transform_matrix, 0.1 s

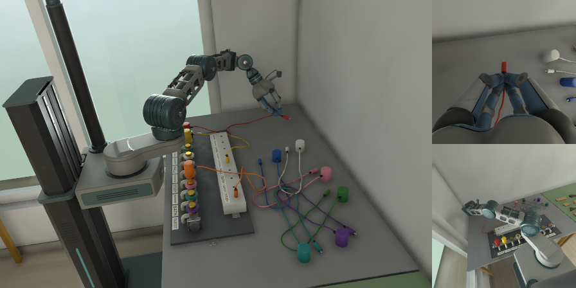R 699 312 82, 46 -32 -83, -80 -56 -23, 2, tips 0 -9 161, 10 0 160, 0 12 161, -11 0 161. Base. Camera 291 -1046 782, 7 85 -52, 98 -14 -10
matrix: 0.386 -0.799 0.461 0.699 -0.766 -0.556 -0.322 0.312 0.513 -0.229 -0.827 0.082; gripper: 0.002; thumb: 0.000 -0.009 0.161; index: 0.010 0.000 0.160; middle: 0.000 0.012 0.161; ring: -0.011 0.000 0.161
base: 0.000 0.000 0.000

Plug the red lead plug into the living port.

gripper: 0.000; thumb: 0.000 0.003 0.155; index: -0.004 0.000 0.153; middle: 0.000 -0.004 0.153; ring: 0.005 0.000 0.153
